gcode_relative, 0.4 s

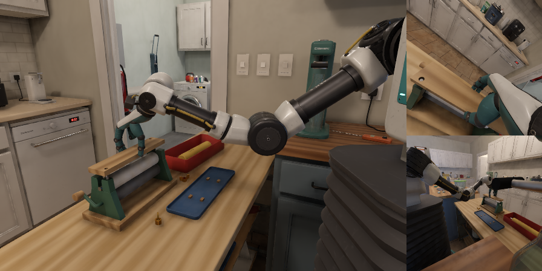R 662 -300 969, 0 0 -100, 91 -41 0, 51, tips 15 13 124, 23 80 126, 7 80 125, -10 43 56, -22 42 51. Base. Camera 425 432 1243, 2 -96 -29, -100 -2 0

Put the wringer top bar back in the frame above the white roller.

G91 G1 X0.0 Y-0.2 Z-9.4 A0.0 B0.0 C0.0 S36.6
